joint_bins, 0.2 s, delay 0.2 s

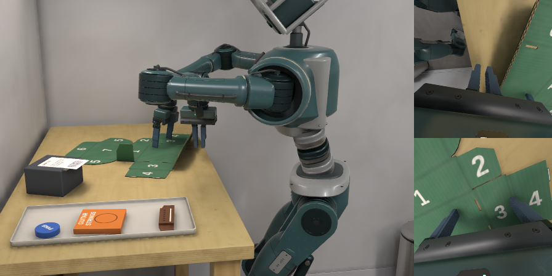R joints 95 26 -105 94 -95 74 -109, 499 -88 16, 15 0 -99, -4 -100 0, 110. L joints 95 28 -97 124 -89 79 13, 315 41 54, -1 -8 -100, 99 11 -2, 12. Torso joints 395. Base. Camera -158 1500 512, 28 -92 -27, -96 -29 0

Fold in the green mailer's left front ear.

128 128 128 128 128 128 128 255 129 139 123 143 121 132 138 151 128 128 128 128
